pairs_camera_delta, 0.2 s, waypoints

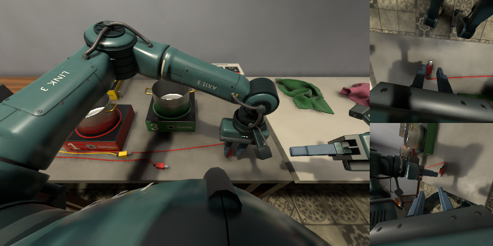R 276 71 343, -84 18 52, 55 22 81, 34. L 151 87 437, 0 67 74, -99 -10 9, 27. Base. Head 11 49. Camera 443, 0 -66 -75

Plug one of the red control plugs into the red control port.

L: position x=+0 y=+26 z=+16 rotation rx=+0.1 ry=+0.0 rz=-0.1 grip=-3 | base forward=+0 left=+0 turn_left=+0.0
